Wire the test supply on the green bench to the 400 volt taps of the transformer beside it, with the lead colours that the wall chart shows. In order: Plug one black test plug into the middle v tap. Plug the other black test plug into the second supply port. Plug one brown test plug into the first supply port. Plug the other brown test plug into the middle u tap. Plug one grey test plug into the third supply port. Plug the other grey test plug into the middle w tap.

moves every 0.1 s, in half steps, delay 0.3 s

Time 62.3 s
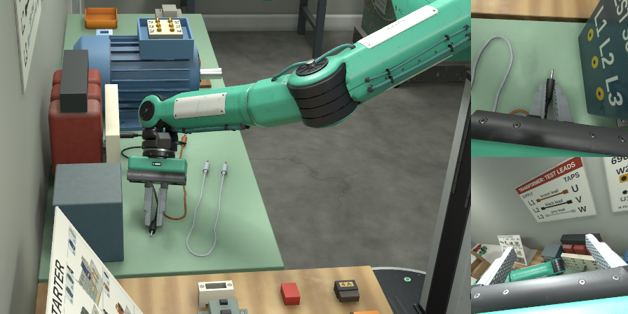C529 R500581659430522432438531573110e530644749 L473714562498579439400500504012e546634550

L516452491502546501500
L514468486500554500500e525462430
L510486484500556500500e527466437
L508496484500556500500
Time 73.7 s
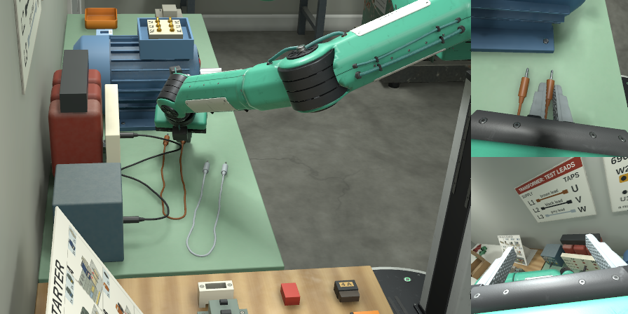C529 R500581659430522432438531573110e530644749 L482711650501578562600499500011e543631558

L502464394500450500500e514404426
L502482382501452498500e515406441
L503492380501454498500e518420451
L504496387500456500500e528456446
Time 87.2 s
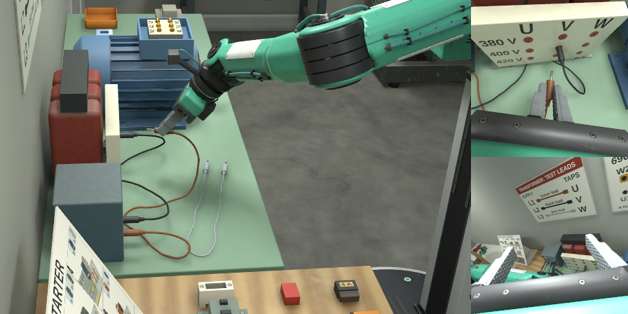C529 R500581659430522432438531573110e530644749 L472689612438578508512500599011e546609532

L482518491499486502500
L494506498499494502500
hold
hold
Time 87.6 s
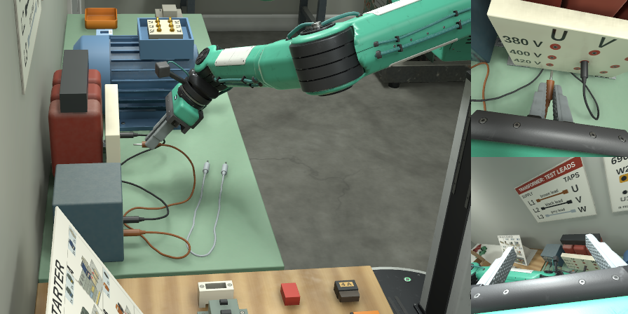C529 R500581659430522432438531573110e530644749 L465695606438578492487500599011e544615538

L496498499
L489498496500502500500
L486498497
L488498498
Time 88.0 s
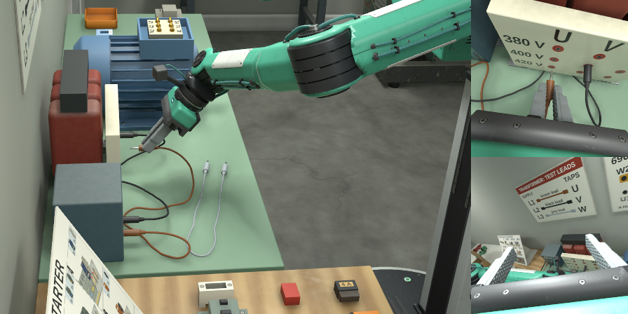C529 R500581659430522432438531573110e530644749 L464696606438578490484500599011e544616540

L490498499
L491498497
L491498497
L489498496
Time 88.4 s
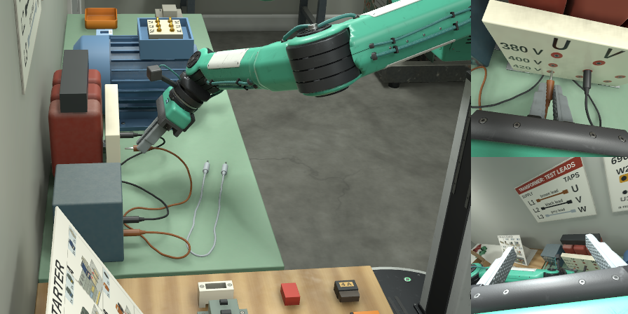C529 R500581659430522432438531573110e530644749 L461696606438578490485500599011e544616541

L488496498
L486496497
L484496496
L482498496
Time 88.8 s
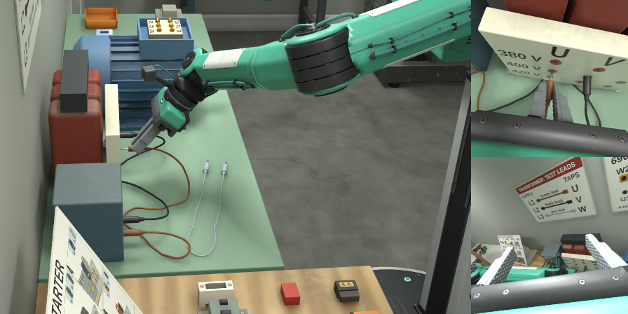C529 R500581659430522432438531573110e530644749 L459696605438578490485500599011e543616542

L484498496
L480498495e493496513
L477498494
L477498494
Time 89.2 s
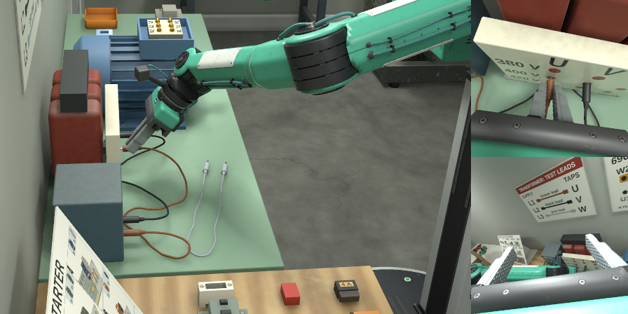C529 R500581659430522432438531573110e530644749 L456696605438578490485500599011e543616543

L477496494
hold
hold
L493496495
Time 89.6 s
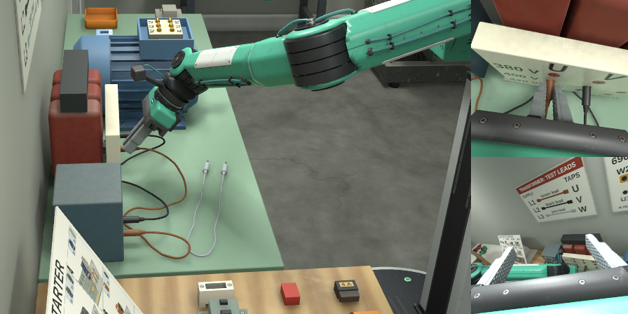C529 R501581659430522432438530573110e530644749 L455696605439579491485500599011e542615544

L505496498
L507496498
hold
hold
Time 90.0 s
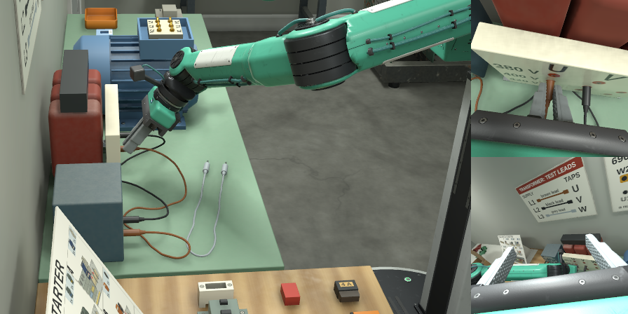C529 R500581659430522432438531573110e530644749 L455696605440579491485500599011e542615544

hold
hold
hold
L504496499
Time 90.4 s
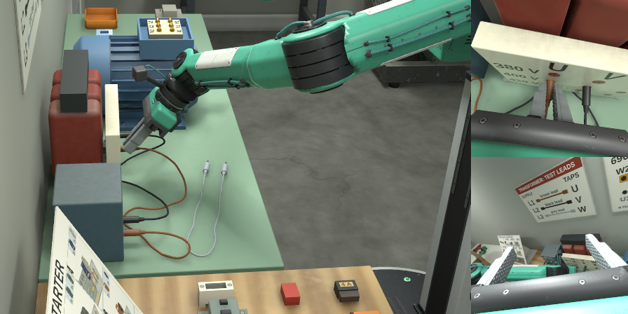C529 R500581659430522432438531573110e530644749 L455696605438578491485500599011e542616543

L503496499500500500515
hold
hold
hold
hold
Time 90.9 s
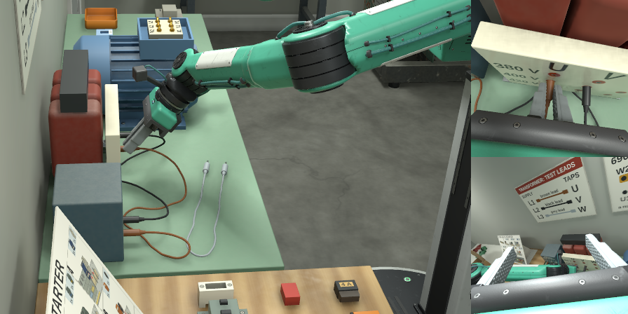C529 R500581659430522432438531573110e530644749 L455696605438578491485500599014e542616543

hold
hold
L518478502
L537458505500502500500
L556450505501516498500
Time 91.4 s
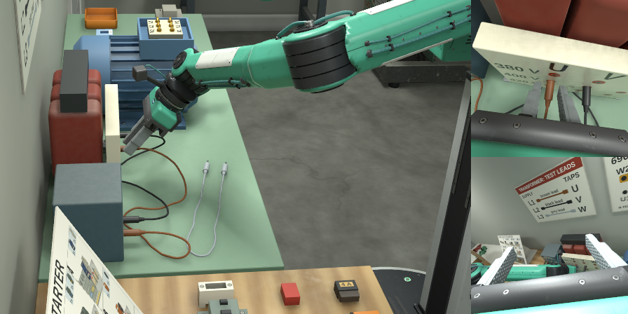C529 R500581659430522432438531573110e530644749 L455696605438578491485500599026e542616543

L568460505501534498500e523462442
L564484504501546498500e527468442
L556506503499554497500e526478450
L552520502499558496500e527484454
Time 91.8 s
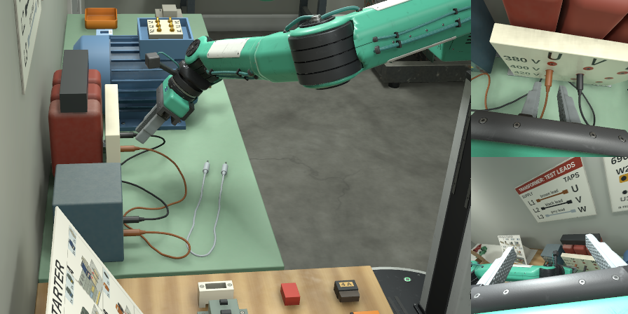C529 R500581659430522432438531573110e530644749 L463688606438578496493500600026e544612538

L551518501499556496500e522474461
L552516502501556498500e517468470
L552516502499558497503e509458482
L554518502499558497500
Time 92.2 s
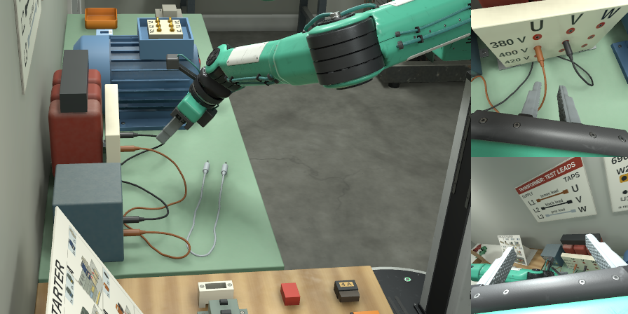C529 R500581659430522432438531573110e530644749 L475689607442579519532500595026e550606526

L553518500499554497500e495450502
Re501502498 L549514499499548497500e490452511
L540510500499542497500e487454519
Re504502499 L537510498498538499500e492476512
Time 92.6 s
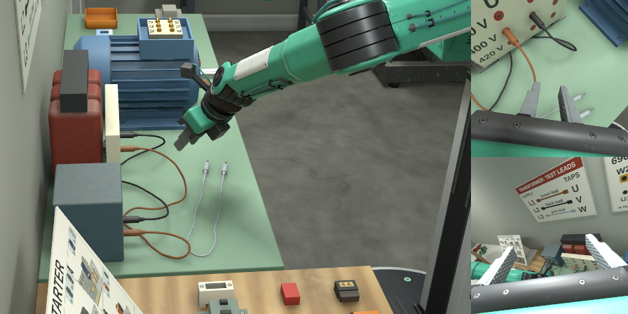C529 R500581659430522432438531573110e530644749 L486694607456580540567500574029e552598522

L539512499498540499500e512524483
L546514502498544499500
L551512499499546497500
L552512497498548499500
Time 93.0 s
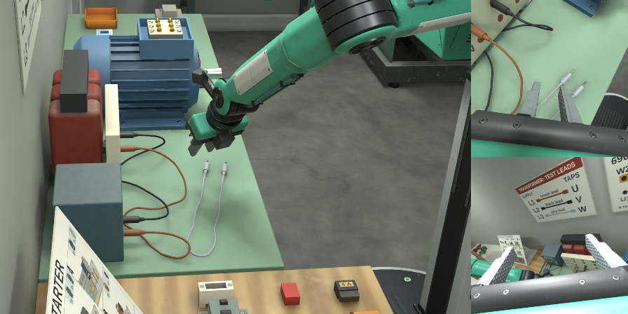C529 R500581659430522432438531573110e531644749 L494696607470581550586500551029e551590523

L546510497498546499500
L534508499498534499500
L522506499500522500500
hold
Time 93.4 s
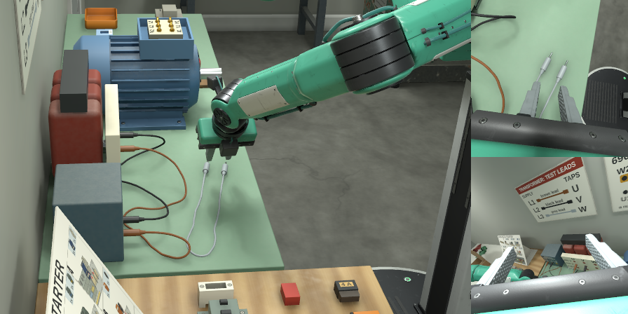C529 R500581659430522432438531573110e530644749 L504699607489582556598500519029e558602516

L504500499
hold
hold
hold
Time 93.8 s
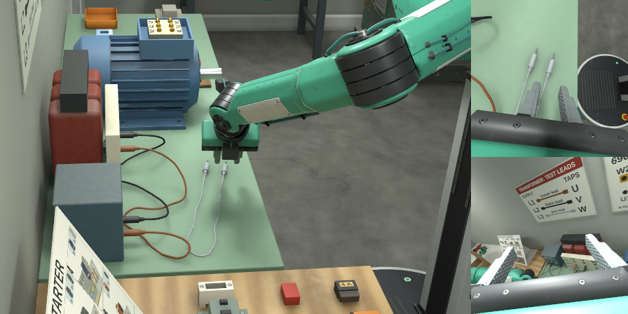C529 R500581659430522432438531573110e530644749 L507701606497582557600500506029e560607514

hold
L501498503
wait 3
L501510515500500500497
L501522534499500502496
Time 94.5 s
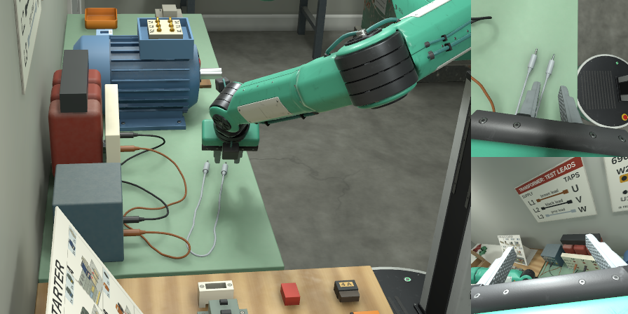C529 R500581659430522432438531573110e530644749 L507701607497582556600500506029e560607514

L499534551
L498536554
L499536544
L501532528
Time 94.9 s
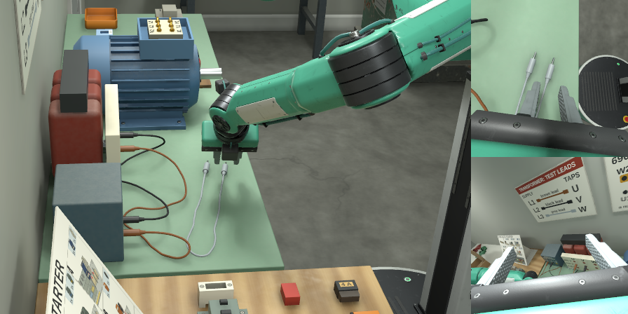C529 R500581659430522432438531573110e530644749 L507704611496583556600500506029e558609517

L502528511500498500500
L501520503
L503512499
hold
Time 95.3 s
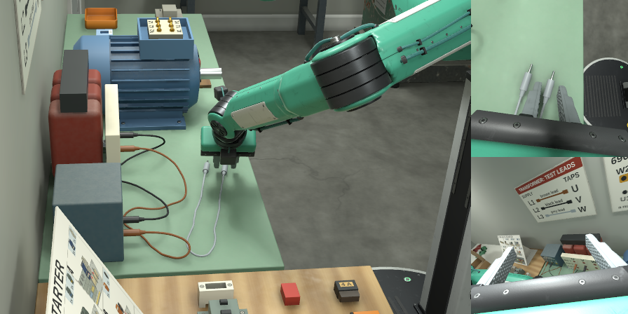C529 R500581659430522432438531573110e530644749 L506712620496583556600500506025e553614525

L502498501
L502498501500500500475
hold
hold
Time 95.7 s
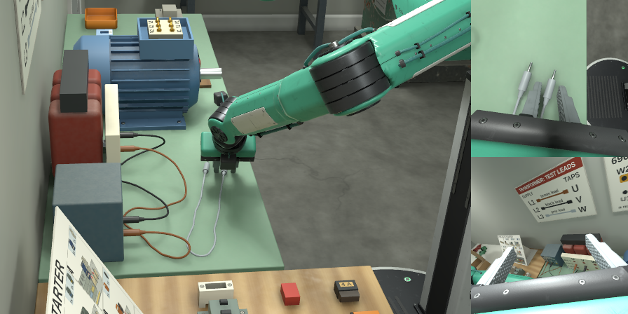C529 R500581659430522432438531573110e530644749 L506714620496583556600500507025e552616526

hold
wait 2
L501478498500490500500e491472501
L498460495500478500500
L489448483499466502500
